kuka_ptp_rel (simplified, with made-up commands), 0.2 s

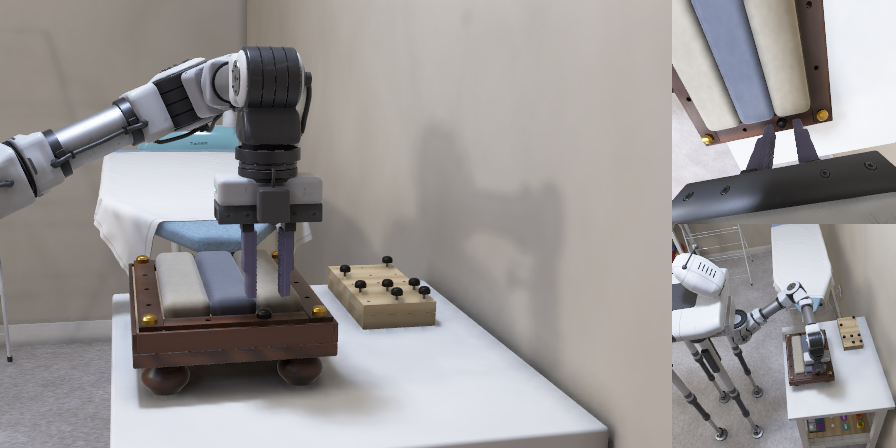R joints -22 111 79 106 67 94 4, 617 -264 120, 0 -1 -100, 100 0 0, 26. Torso joints 487. Base. Camera 463 -1185 384, 24 95 -20, 97 -24 2

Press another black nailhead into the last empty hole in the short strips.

PTP_REL {A1 -1.79, A2 0.12, A3 -0.86, A4 -2.82, A5 -0.14, A6 1.87, A7 4.03}
